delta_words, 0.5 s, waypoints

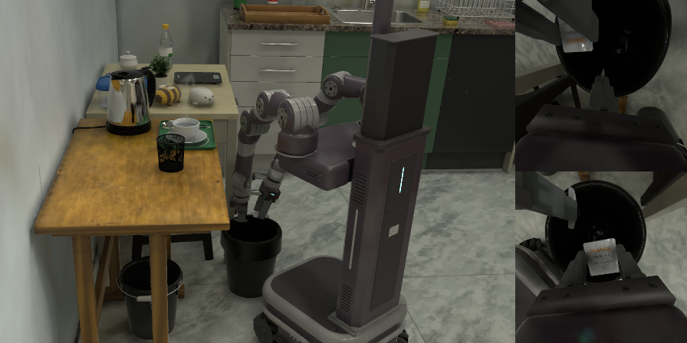R 59 1167 2175, -33 94 -8, -23 1 97, 55. L -13 1168 2118, 2 94 35, -5 35 -94, 0. Base. Camera 1512, 2 41 91, 100 -4 0

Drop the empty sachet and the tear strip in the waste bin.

R down 4 close 1 L right 1 down 4 B500500500
